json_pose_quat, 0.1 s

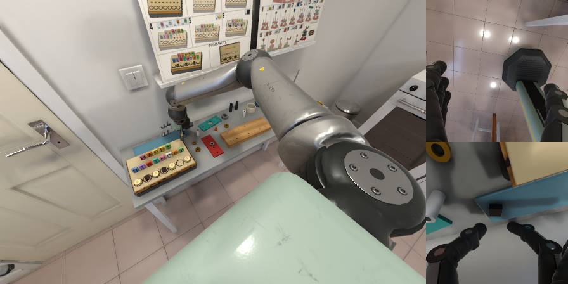R 693 -275 50, 43 -19 -88, 40 92 -1, 28, tips 0 -24 145, 23 102 129, 0 22 146, -23 99 132. L 369 365 261, 0 0 -100, 0 -100 0, 126, tips 0 76 145, 23 -74 147, 0 -74 147, -23 -74 147. Base. Head -37 51. Camera 116 -46 662, 50 -38 -77, -61 -80 0
{"right": {"position": [0.693, -0.275, 0.050], "rotation": [0.238, 0.196, 0.950, -0.052], "gripper": 0.028, "thumb": [0.000, -0.024, 0.145], "index": [0.023, 0.102, 0.129], "middle": [0.000, 0.022, 0.146], "ring": [-0.023, 0.099, 0.132]}, "left": {"position": [0.369, 0.365, 0.261], "rotation": [0.000, 1.000, 0.000, -0.001], "gripper": 0.126, "thumb": [0.000, 0.076, 0.145], "index": [0.023, -0.074, 0.147], "middle": [0.000, -0.074, 0.147], "ring": [-0.023, -0.074, 0.147]}, "base": [0.000, 0.000, 0.000], "head": [-0.651, 0.883]}

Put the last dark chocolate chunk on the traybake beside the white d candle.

{"right": {"position": [0.692, -0.274, 0.046], "rotation": [0.240, 0.196, 0.949, -0.051], "index": [0.023, 0.102, 0.130], "ring": [-0.023, 0.102, 0.129]}, "left": {"position": [0.368, 0.365, 0.261]}}
